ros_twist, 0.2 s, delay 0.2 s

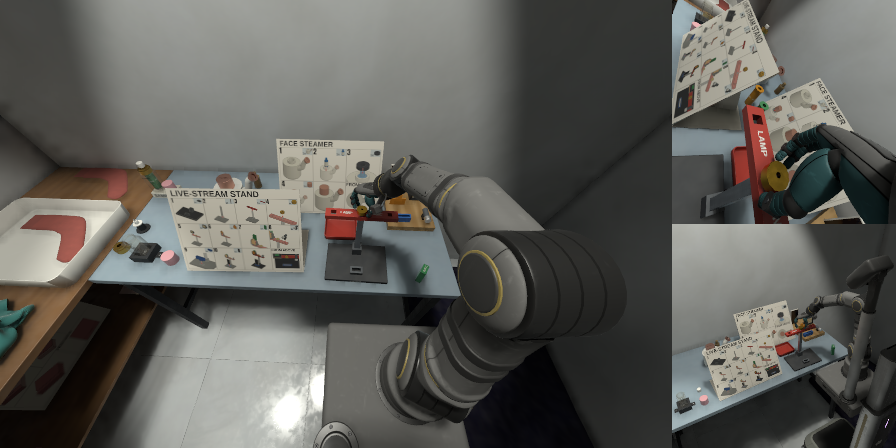R 463 101 1052, -1 1 -100, 76 65 0, 38, tips 12 14 104, 20 64 105, 5 64 105. Base. Head 2 52. Camera 14 162 1543, 62 2 -78, 4 -100 0

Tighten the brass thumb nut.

twist: {linear: {x: -0.001, y: -0.001, z: 0.000}, angular: {x: 0.01, y: -0.04, z: 2.08}}
gripper: {position: 0.038}
thumb: {thumb_x: 0.000, thumb_y: 0.000, thumb_z: 0.000}
index: {index_x: 0.000, index_y: 0.000, index_z: 0.000}
middle: {middle_x: 0.000, middle_y: 0.000, middle_z: 0.000}
cmd_vel: {linear: {x: 0.000, y: 0.000}, angular: {z: 0.00}}
head: {pan: 0.00, tilt: 0.00}
